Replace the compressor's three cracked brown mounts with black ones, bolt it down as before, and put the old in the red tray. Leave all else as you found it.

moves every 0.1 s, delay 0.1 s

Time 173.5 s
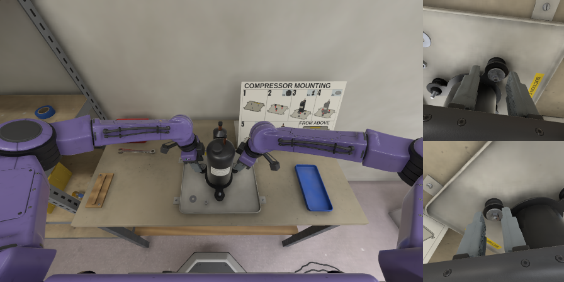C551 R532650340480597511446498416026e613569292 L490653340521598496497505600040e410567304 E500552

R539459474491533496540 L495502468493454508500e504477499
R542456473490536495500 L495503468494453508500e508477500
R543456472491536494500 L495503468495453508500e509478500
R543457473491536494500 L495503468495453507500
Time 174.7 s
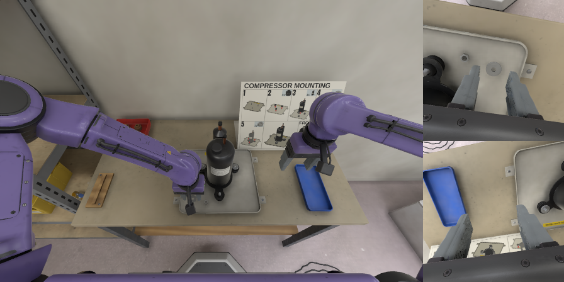C551 R565615319499600500400499499066e630557265 L485656310500600500400500500040e421546304 E500552

R500500500500500499500
hold
hold
L500508499500500500496
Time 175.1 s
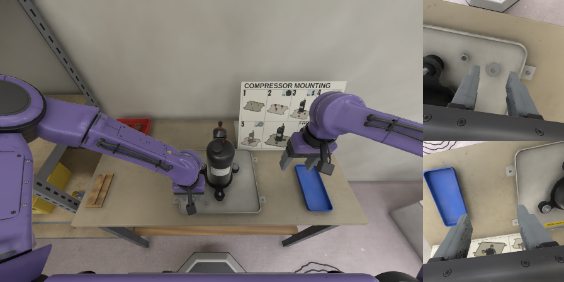C551 R565615319500600500400500499066e630557265 L485656310500600500400500500040e421546304 E500552

L500517499
L500522499
L500520500
L500515499e504510504
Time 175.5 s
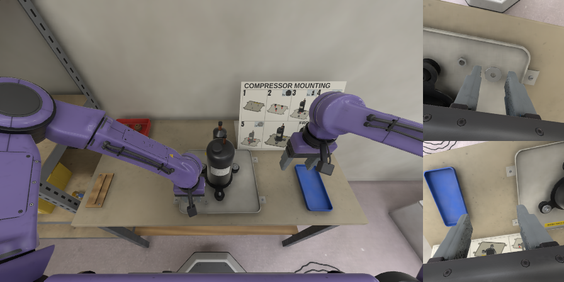C551 R565615319500600500400500499066e630557265 L485662310500600500400500499036e424549306 E500552

L500511500501500500500e502508503
Le500506502
hold
L500501500500500500497
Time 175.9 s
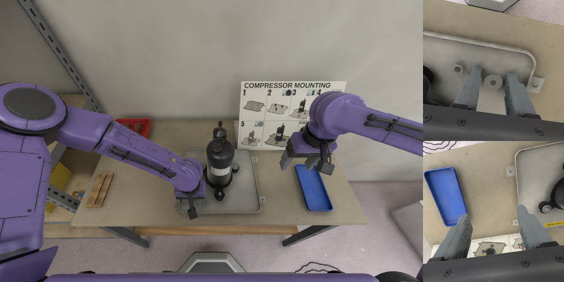C551 R565615319500600500400500499066e630557265 L485665310500600500400500499036e424552307 E500552

hold
L500501500500500500496
hold
hold
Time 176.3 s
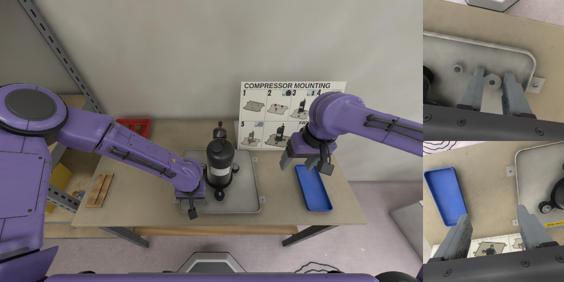C551 R565615319500600500400500499066e630557265 L485665310500600500400500499029e424552307 E500552

L500501500500500500497
hold
L500501500500500500495
hold
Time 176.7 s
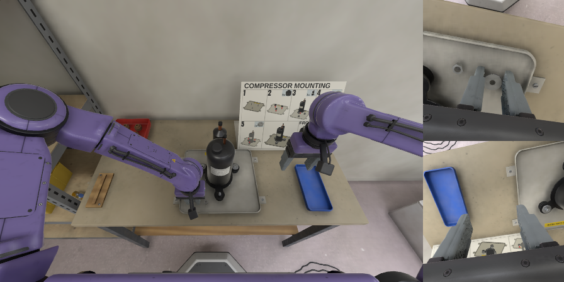C551 R565615319500600500400500499066e630557265 L485665310500600500400500499027e424552307 E500552

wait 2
L500490500
L501480499
L509474497501500500500
L520476495502500500500
